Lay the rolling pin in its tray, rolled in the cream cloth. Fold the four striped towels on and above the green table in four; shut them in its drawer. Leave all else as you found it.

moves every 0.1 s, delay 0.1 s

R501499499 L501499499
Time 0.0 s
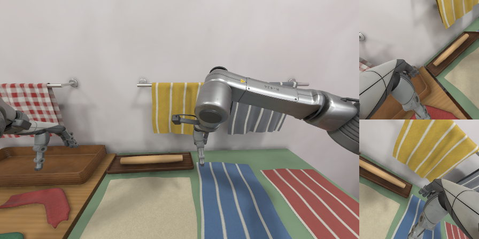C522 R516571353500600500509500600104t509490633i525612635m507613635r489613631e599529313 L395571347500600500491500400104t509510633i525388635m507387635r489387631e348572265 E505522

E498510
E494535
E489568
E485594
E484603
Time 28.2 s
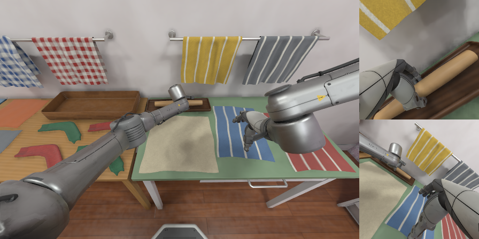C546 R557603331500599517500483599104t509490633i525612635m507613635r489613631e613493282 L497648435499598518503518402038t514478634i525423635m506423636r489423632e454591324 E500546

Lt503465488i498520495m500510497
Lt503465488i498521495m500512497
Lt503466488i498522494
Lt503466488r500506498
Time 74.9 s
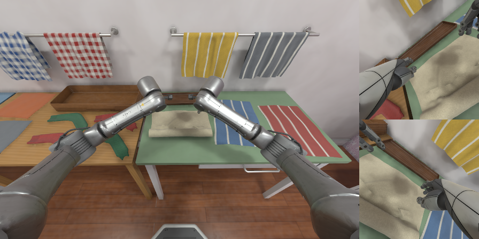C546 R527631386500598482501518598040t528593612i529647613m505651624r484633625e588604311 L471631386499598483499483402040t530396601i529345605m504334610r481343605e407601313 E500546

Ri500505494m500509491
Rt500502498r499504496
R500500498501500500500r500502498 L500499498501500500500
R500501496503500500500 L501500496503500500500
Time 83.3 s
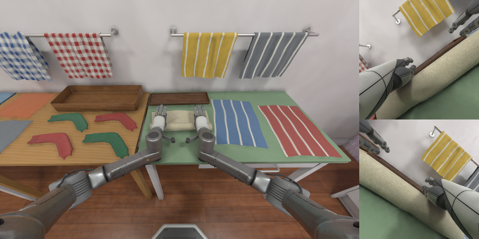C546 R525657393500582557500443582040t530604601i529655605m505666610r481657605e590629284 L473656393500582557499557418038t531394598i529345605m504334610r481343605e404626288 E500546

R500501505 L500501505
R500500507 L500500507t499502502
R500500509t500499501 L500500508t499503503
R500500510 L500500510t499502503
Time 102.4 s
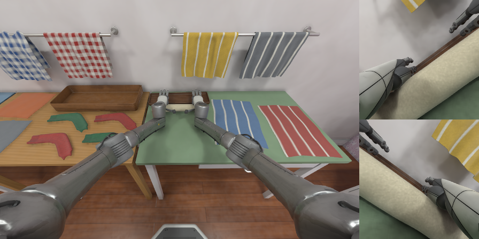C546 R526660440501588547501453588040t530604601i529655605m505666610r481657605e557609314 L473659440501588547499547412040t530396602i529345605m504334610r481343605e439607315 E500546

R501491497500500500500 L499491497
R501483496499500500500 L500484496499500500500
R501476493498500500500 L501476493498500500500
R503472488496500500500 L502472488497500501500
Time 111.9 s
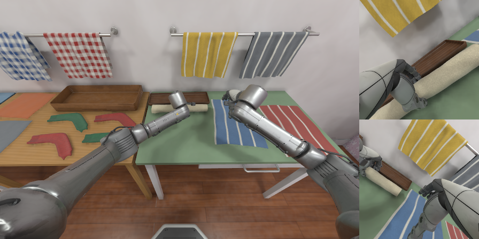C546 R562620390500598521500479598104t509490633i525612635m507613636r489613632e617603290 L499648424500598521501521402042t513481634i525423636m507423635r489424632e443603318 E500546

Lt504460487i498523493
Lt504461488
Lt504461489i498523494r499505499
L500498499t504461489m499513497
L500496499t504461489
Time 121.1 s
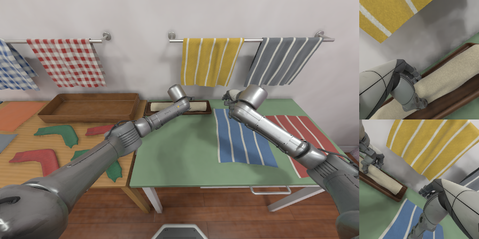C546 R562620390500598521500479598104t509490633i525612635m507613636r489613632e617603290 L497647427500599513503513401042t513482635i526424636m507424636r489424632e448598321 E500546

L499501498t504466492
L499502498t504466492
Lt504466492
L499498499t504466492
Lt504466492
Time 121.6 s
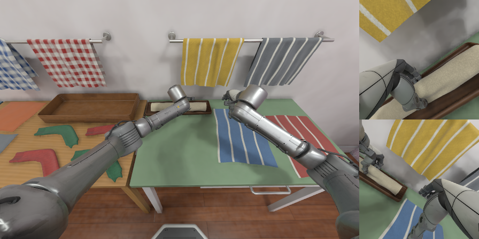C546 R562620390500598521500479598104t509490633i525612635m507613636r489613632e617603290 L497647427500599514503514401042t513482635i526424636m507423636r489424632e448598321 E500546

Lt504466492
L499498498t504466492
Lt504466492
Lt504466492
L499499498t503468492i498517495m499510497r500503499
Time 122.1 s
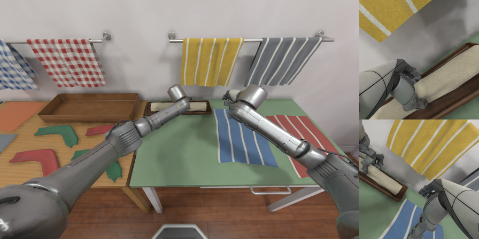C546 R562620390500598521500479598104t509490633i525612635m507613636r489613632e617603290 L497647427500599513503513401042t513483635i526424636m507424636r489424631e448598321 E500546

Lt502480496i498506498m499501498r500496500
Lt499499500i499490500m500488500r500486500
Lt498511499i499482499m500483499r500482500
Lt498515499i500482499m500483499r500485500
L499499499i500489499m500491499
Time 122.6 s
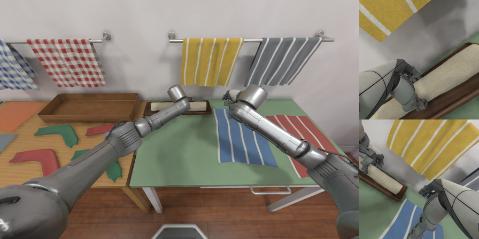C546 R562620390500598521500479598104t509490633i525612635m507613636r489613632e617603290 L497647427500599513503513401066t512490634i525407635m507407635r489407632e448598321 E500546

Lt499504500i500497500m500497500
hold
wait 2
L499493498502500500500
L499488497503500500500t500501500i500499500m500499500r500499500
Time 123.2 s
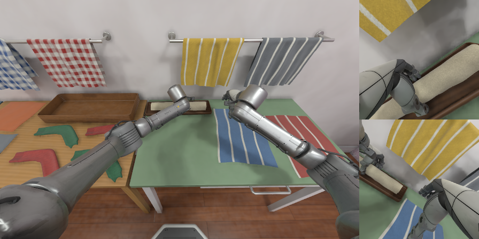C546 R562620390500598521500479598104t509490633i525612635m507613636r489613632e617603290 L497647427500599514503514401073t511494634i525404635m507404635r489404632e448598321 E500546

L498482494505500501500
L498478491506501501500
L497475486506502500500
L496475480504503500500
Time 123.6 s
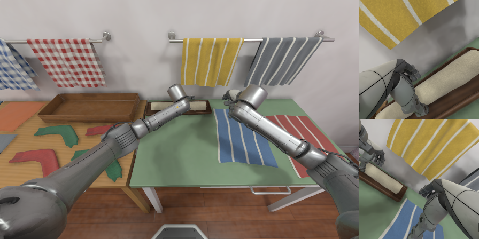C546 R562620390500598521500479598104t509490633i525612635m507613636r489613632e617603290 L497639425499598521502521402075t511495634i525404635m507403635r489403632e441601319 E500546

L494477476502504500500t500495500i500503500m500502500
L493478474500506500500t500499500i500501500m500501500r500501500
L491480476498509500500t500499500r500503500e472500498
L489481477497512501500t500492500i500505500m500503500r500505500
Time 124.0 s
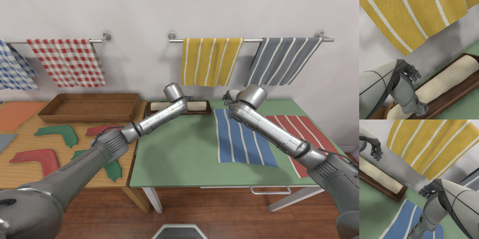C546 R562620390500598521500479598104t509490633i525612635m507613636r489613632e617603290 L495630416501597524496524403071t512492634i525405635m507404635r489404632e430604317 E500546

L485482478496514501500t500499500i500501500m500501500r500501500
L483482478496514501500t500497500i500504500m500504500r500502500
L480483479496514501500t500498500i500504500m500505500r500504500
L479485480496514501500t501496500
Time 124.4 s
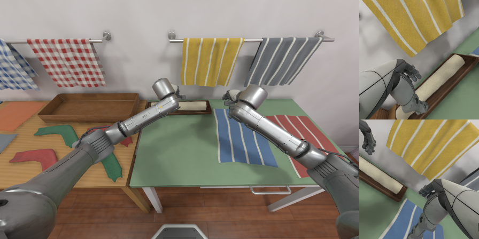C546 R562620390500598521500479598104t509490633i525612635m507613636r489613632e617603290 L490623407503598520477520405065t512489634i525408635m507407635r489407632e417602316 E500546

L478487482496513500500i500504500m500505500r500505500
L480490484496511500500t500494500i500504500m500502500r500504500
L483492488497509500500t500500499i500501500r500501500
L488495492498506500500t500498500i500502500m500501500r500501500
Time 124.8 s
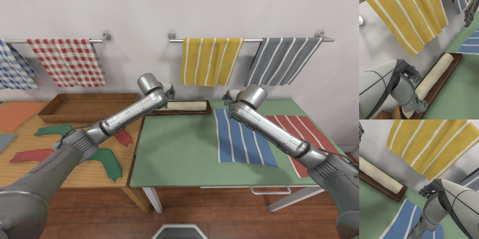C546 R562620390500598521500479598104t509490633i525612635m507613636r489613632e618603290 L482618400505599514461515409054t513484634i525414635m506412635r489413632e405599313 E500546

L494497495499503500500t500501500i500501500m500502500
L497498498499501500500
hold
L500499499
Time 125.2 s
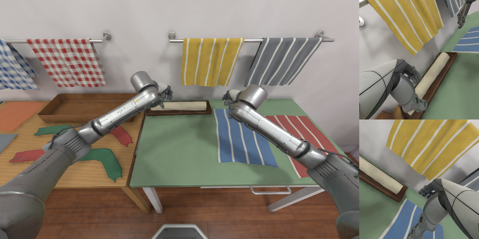C546 R562620390500598521500479598104t509490633i525612635m507613636r489613632e618603290 L479617399506599513457514411053t513484634i525415636m506414635r489413632e403599313 E500546

hold
hold
B500498500
B501491500
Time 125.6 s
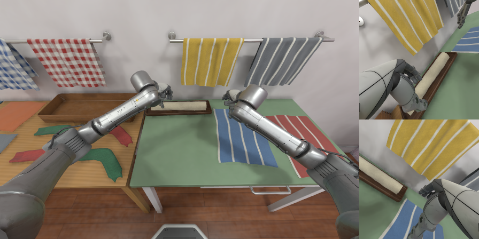C546 R563620390500598521500479598104t509490633i525612635m507613636r489613632e618603290 L480618399506599513457514411053t513484634i525415636m506414635r489413632e403599313 E500546

B502481500
B503470500
B504461500
Li500499500 B505452500
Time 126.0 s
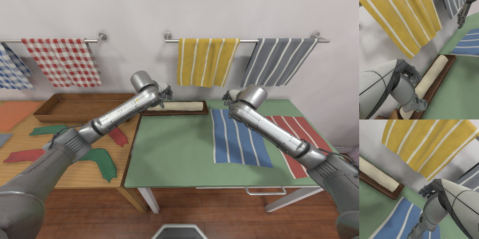C546 R563620390500598521500479598104t509490633i525612635m507613636r489613632e619603290 L480618399506599513457514411053t513484634i525415636m506414635r489413632e404599313 E500546

B505444500
B506438499
B506434499
B507430499
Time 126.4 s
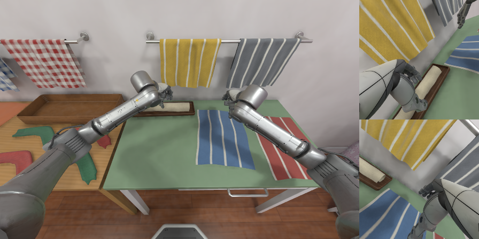C546 R563620390500598521500479598104t509490633i525612635m507613636r489613632e618603290 L480618399506599513457514411054t513484634i525414636m506414635r489413632e403599313 E500546

B507428500
B508427500
B507429500
B507431500
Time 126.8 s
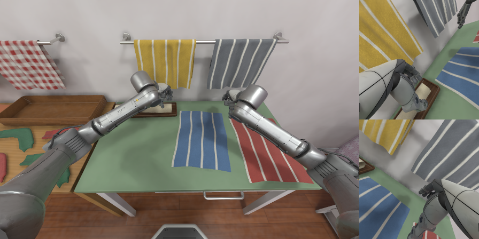C546 R562620390500598521500479598104t509490633i525612635m507613636r489613632e617603290 L479618399506599513457514411054t513484634i525414636m506414635r489413632e403599313 E500546

B506435500
B506441499
B505448499
B504456500
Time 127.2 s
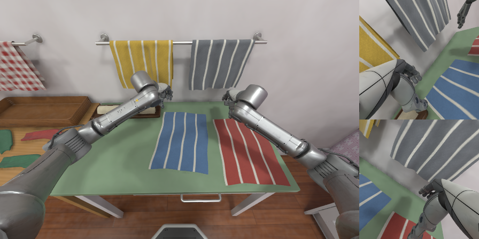C546 R562620390500598521500479598104t509490633i525612635m507613636r489613632e617603290 L479617399506599513457514411054t513484634i525414636m506414635r489413632e402599313 E500546

B503464500
B502475500
B502485500
hold
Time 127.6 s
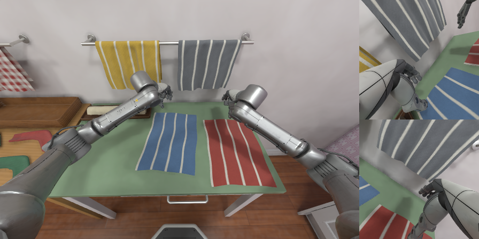C546 R562620390499598521500479598104t509490633i525612635m507613636r489613632e616603291 L479617399505599513458514411054t513484634i525414636m506414635r489413632e402599313 E500546

hold
hold
hold
hold
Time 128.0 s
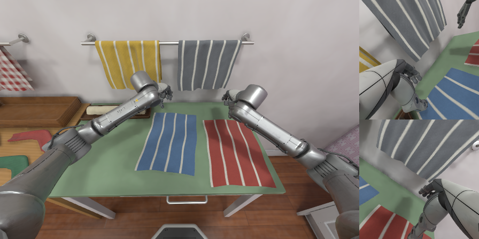C546 R563620390500598521500479598104t509490633i525612635m507613636r489613632e618603290 L480618399506599513458514411054t513484634i525414636m506414635r489413632e404599313 E500546

hold
hold
hold
R493499495500498500500t500503501i500499501m500499500r500499500 L497500498500502500500t500499500i500501500r500501500
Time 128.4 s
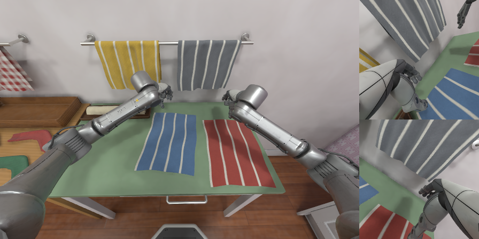C546 R562620390500598521500479598104t509490633i525612635m507613636r489613632e618603290 L480618399506599513457514411054t513484634i525414636m506414635r489413632e403599313 E500546

R487500491499495500500t501507501i500496501m500495500r500496500 L496501498499504501500t500498500i500502500m500502500r500502500
R478501485499492499500t502510501i500493501m500492500r500492500 L493502498499507501500t500496500m500501500
R471502481499490499500t502511500i500491500m500490500r500490500 L491503498499509501500t501491499i500505499m500502499r500503500
R464503476498487499500t502509500i500490500m500489500r500490500 L489505497498511501500t500498500i500502500m500502500
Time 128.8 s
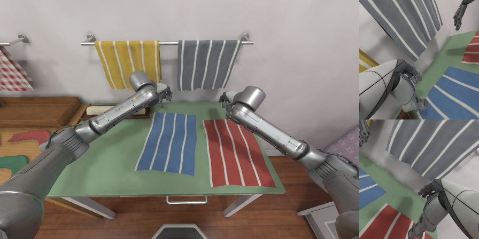C546 R555621385499598520490480598088t510500634i524604636m507605635r489605632e617604290 L477619398505599511450512415048t514480634i525417635m506416635r489416632e400597313 E500546

R460503474497485499500t501509500i500491500m500489500r500490500 L489505497498513502500t500496500i500503500m500502500r500503500
R458504474497484499500t502509500i500491500m500489500r500489500 L489505498498514502500t500501501i500500501m500500501
R458505475498484500500t502510500i500490500m500489500r500489500 L489506498497514502500t500499500i500503500m500503500r500503500
R458505475498484500500t502510500i500491500m500489500r500489500 L489507497497513502500t500497500m500501500
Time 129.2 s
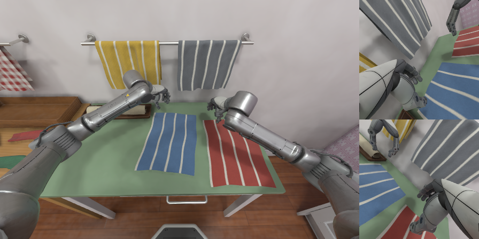C546 R538623375496599516469484594064t512512634i524592636m507591636r489591632e614606292 L473622398504600507434508425044t514478634i525419636m506417635r489419632e396593313 E500546

R459506475497484500500t502509500i500490500m500489500r500489500e490501509 L490507497498513502500t501491498i500506499m500503499r500503500
R459506476497485499500t501509500i500490500m500489500r500489500e489500511 L492507497498514502500t500499500i500502500m500502500
R460506477497485499500t501508500i500489500m500495500r500495500 L492507498497514502500t500499500i500503500m500504500r500503500
R460506477497484500500t500502500i500495500m500495500r500495500 L493507498497513502500t500502501m500504501
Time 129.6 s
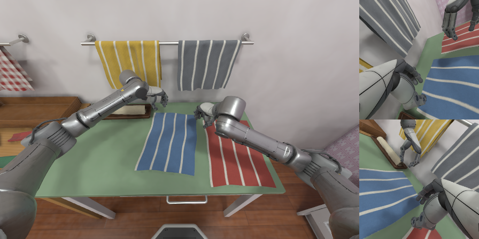C546 R521626365495599512450487585040t514523634i524579636m507578636r489579632e610607295 L470625397502600503420503439036t515474634i525423635m506421635r489422632e394589314 E500546

R460506478498484500500t500503500i500496500 L493508498498513502500t500497500m501500500r500502500
R461507479498485499500t500502499i500497499 L494508498498512501500t501490498i500505499m500501499
R461507479498485499500t501508498i500494498m500497499 L495508498499510501500t500499500i500501500m500501500
R461508480498484498500t500499500i501500500m500499500 L495509498500508501500t499503500i500499500m500502500
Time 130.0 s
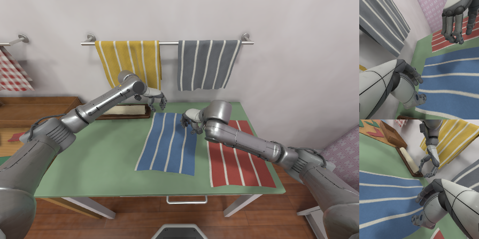C546 R505629357494600507432491573031t515527633i524574635m507575635r489576632e602608300 L467629396500600500411500454027t516468633i525427635m507423635r489424632e394587315 E500546

R462509480499484498500t500499501 L495509497500508500500t499506501
R462508480499484498500m500501500 L495509497500507500500m500501500
R462509480498485499500i500501500 L496510498500507500500
R462509482499485499500 L497510498500508501500
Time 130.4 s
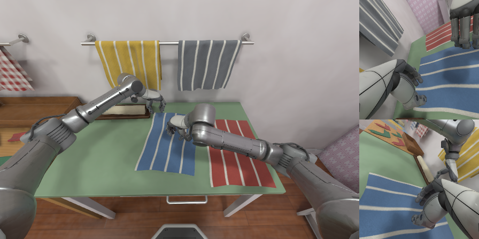C546 R489633349496600504417494556033t514526634i525575636m507575635r489576632e593608306 L465633396500600500407500463033t515474634i525425635m507424635r489424632e395588315 E500546

R462511482499485498500 L496510498500508501500
R463511482499484498500 L496510498500508501500
R463511482498484498500 L496511498500507500500
R463511483498484499500 L498510498500507500500
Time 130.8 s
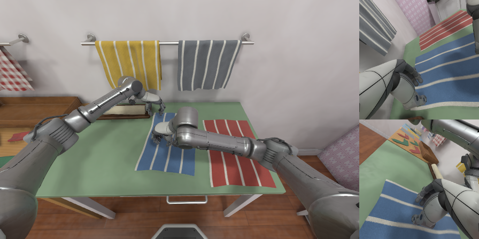C546 R474638342499600502407498536033t514526634i525576635m507575635r489576632e581607311 L463638395499600500403499474033t515474634i525425635m507425635r489424632e396588315 E500546

R464511484499485499500 L498511498500507500500
R468511485499487499500 L499510499500507501500
R472509487499488498500 L500509498500507501500
R479507491499491499500 L500506499500505501500
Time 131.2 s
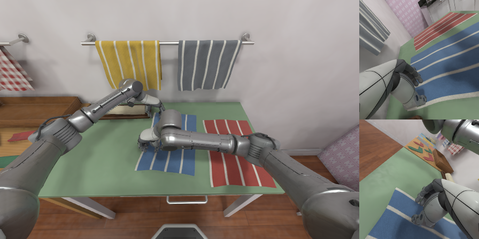C546 R461643336502600500401502517033t514526634i525576635m507575635r489576632e569606315 L463643395499600500401499484033t515474634i525425635m507425635r489424632e399589316 E500546

R486504494500494500500 L500504499500503500500
R493502496500497500500
L501500498
hold
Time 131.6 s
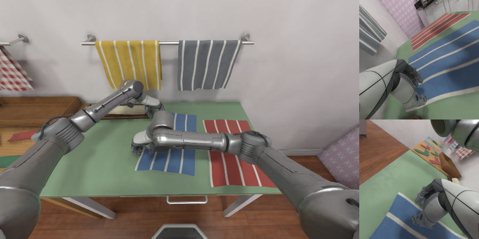C546 R456644335502600500401502511033t514526634i525576635m507575635r489576632e565605316 L463644395499600500401499487033t515474634i525425635m507425635r489424632e400589316 E500546

hold
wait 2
R502499499 L502498499
hold
R502499499
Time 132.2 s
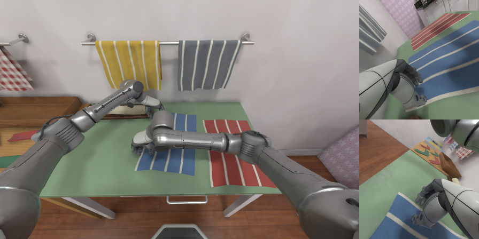C546 R457644335502600500401502511033t514526634i525576635m507575635r489576632e566605316 L463644395499600500401499487033t515474634i525425635m507425635r489424632e400589316 E500546

L502499499
hold
hold
R501503499m500501500 L501502498m500499500
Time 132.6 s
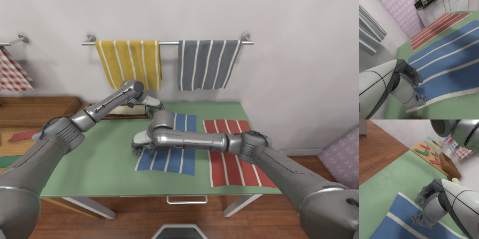C546 R457644335502600500401502511033t514526634i525576635m507575635r489576632e566605316 L463644395499600500401499487033t515474634i525425635m507425635r489424632e400589316 E500546

R501507499t500499500i500501500r500501500 L501506498500500501500t500501500i500499500r500499500
R501508499 L502509499
R500508499m500501500 L502508499t500501500i500499500m500499500
R500508499t500499500r500501500 L502507499t500501500
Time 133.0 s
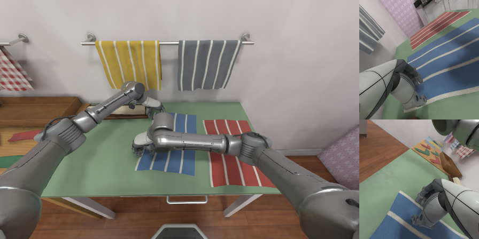C546 R457647335502600500401502511035t514525634i525576635m507576635r489577632e566606315 L463647395498600500401498487035t514475634i525424635m507424635r489423632e401591316 E500546

R500508499t500499500i500501500m500501500 L502507499t500501500i500499500m500499500r500499500
R501507499 L502507499
R501507498t500499500 L502507498t500501500
L502504499500500501500
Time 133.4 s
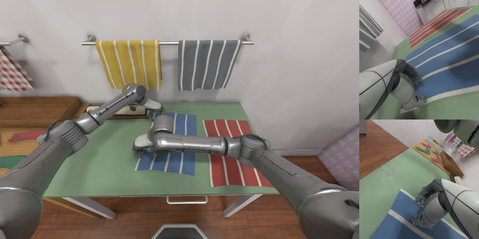C546 R457651335502600500401502511037t514524634i525577635m507577635r489578632e566608314 L464651395498600500401498487037t514476634i525423635m507423635r489422632e402592316 E500546

R500501499
L501499499
hold
Lt500501500i500499500m500499500r500499500
R501500499 L501500499
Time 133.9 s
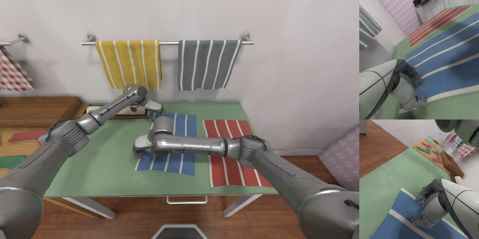C546 R456651335502600500401502511037t514524634i525577635m507577635r489578632e565608314 L464651395497600500401497487037t514476634i525423635m507422635r489422632e403592316 E500546

R501501499
R501502499 L501501498
R501502499
L500501499
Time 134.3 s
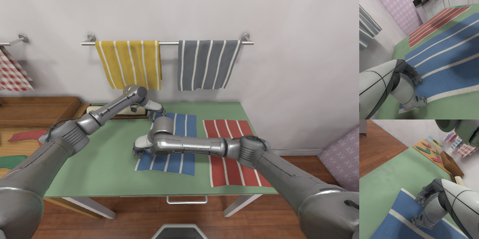C546 R456652335502600500401502511037t514524634i525577635m507577635r489578632e565609314 L464652395497600500401497487038t514477634i525422635m507422635r489421632e403593316 E500546

hold
Rm500501500 L501502499i500499501
hold
Rm499501501
hold
Ri500501500
Li500497500
Rt500502500i500499500m500499500r500498500 Lt500499500i500501500m500501500r500503500
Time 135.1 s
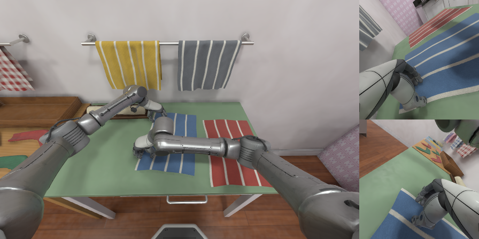C546 R456652335502600500401502511037t514524634i525577635m506577635r489578632e565609314 L464652396498600500401498487038t514477634i525423635m507422635r489421632e403593317 E500546

Rt501506500i500496500m500495500r500494500 Lt501496500i500504500m500504500r500506500
L500501499m500504500
Rt501505500i500496500m500495500r500494500 Lt501496500i500504500m500504500r500506500
Rt501504500i500496500m500495500r500494500 Lt501497500i500504500m500504500r500506500
Rt501504500i500496500m500495500r500494500 Lt500497500i500504500m500504500r500506500
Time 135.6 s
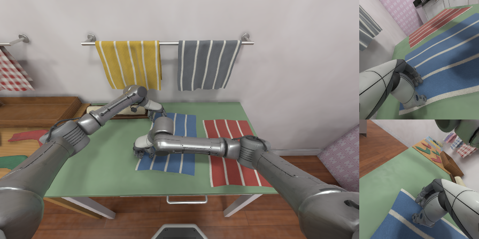C546 R456652335502600500401502511026t515530634i525573635m506572635r489571632e565609314 L464652396498600500401498487030t515472634i525426635m507427635r489428632e403593317 E500546

Rt501504500i500496500m500495500r500494500 Lt500497500i500504500m500504500r500506500
Rt501504500i500496500m500495500r500494500 Lt501497500i500505500m500504500r500506500
Rt501504500i500496500m500495500r500494500 Lt501496500i500505500m500504500r500506500
Rt501504500i500496500m500495500r499494500 Li500505500m500504500r500506500
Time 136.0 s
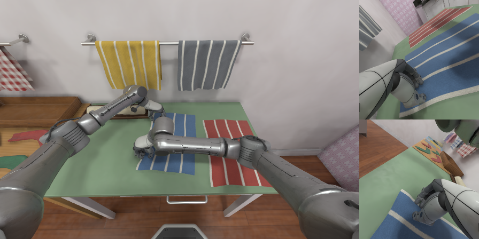C546 R456652335502600500401502511016t516535634i525568635m506566635r489563632e565609314 L464652396498600500401498487021t515469634i525431635m507432635r489436632e403593317 E500546

Rt501504500i500496500m500495500r499494500 Lt501497500i500505500m500504500r500506499
Rt501504500i500496500m500495500r500494500 Lt501497500i500505500m500504500r500506499
Rt501505500i500496500m500495500r500494499 Lt501496500i500505500m500505500r500506500
Rt501505500i500496500m500495500r500495499 Li500505500m500505500
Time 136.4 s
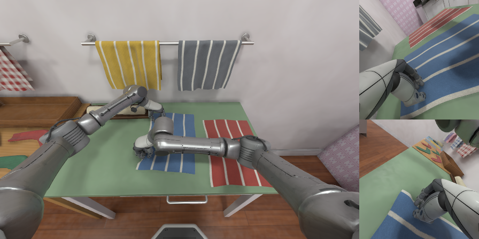C546 R456652335502600500401502511006t517539634i524563635m506560635r489555632e565609314 L464652395498600500401498487012t516465634i525437635m507437635r489444631e403593317 E500546

Rt501505500i500496500m500495500 Lt501496500i500505500m500505500r500504500
Rt501505500i500496500m500495500 Lt501496500i500505500m500505500
R502501499t501506500i500495500m500495500 Li500505500m500505500
Rt501506500i500495500m500495500 Lt501496500i500506499m500505500
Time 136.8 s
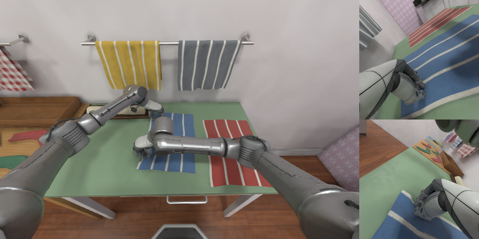C546 R456652335502600500401502511000t517543635i525560636m506555636r488551631e565608314 L464652396498600500401498487001t517460634i525443636m507443635r489448631e403593317 E500546

Rt501506499i500494499 Li500506499m500505500
R501501499i500493498 Lt501497501m500504500
Rt501510497i499495498m500497498 Lt501496500
Rt503524490i497489495m499493496 L499502498t501494500
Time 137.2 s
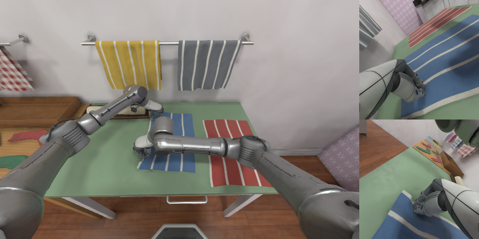C546 R456652335502600500401502511000t518545636i526556636m506552636r488551631e565608314 L464652395497600500401497487000t517458635i525447635m507448635r489448631e403593317 E500546

Rt505536482i495482491m499490494 Lt501493500
Rt505538480i495480490m499489494 L500502499
R501501499t505536480 Lt501490497i498506498m499503499
Rt504535481m499493496 L501502499t503476490i496513494m499507496
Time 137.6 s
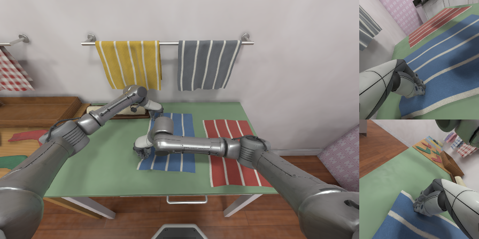C546 R456652335502600500401502511000t519551634i526557636m506547633r488551631e565608314 L464652396497600500401497487000t517456636i526446636m507448636r489448631e403593317 E500546

Rt504534481 Lt505464481i494520490m499511493
Rt504534482 Lt505462479i493522489m499511493
Rt504533482 L500501498t505464480
Rt504532482 Lt504467482m500504498
